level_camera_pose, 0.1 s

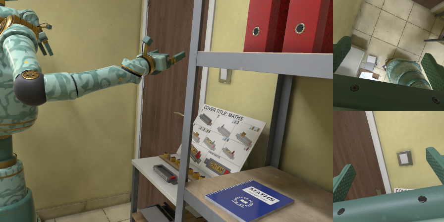R 7 -22 1013, 55 -32 77, 81 1 -58, 110. L -702 15 1596, 34 90 27, 64 -2 -76, 110. Base. Camera 481, 1 19 98, 100 -7 0
R502494503555468577581501442110 L325504649534590527564498424110 B500500500

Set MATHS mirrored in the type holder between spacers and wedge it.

R506501499573480565567510427110
